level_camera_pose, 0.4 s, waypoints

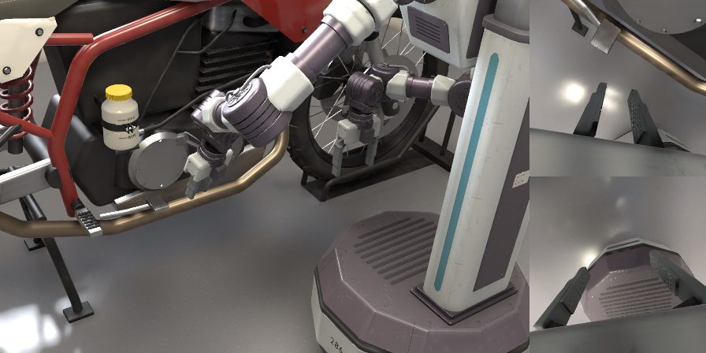R 293 962 1573, 0 100 0, 84 0 54, 104. L -111 951 1392, -27 94 20, 64 2 77, 36. Camera 1333, 3 54 84, 100 -6 0
R573740643500600500584500554104 L472738598473594520564502577036

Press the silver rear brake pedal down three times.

L457740603454584527547498588000
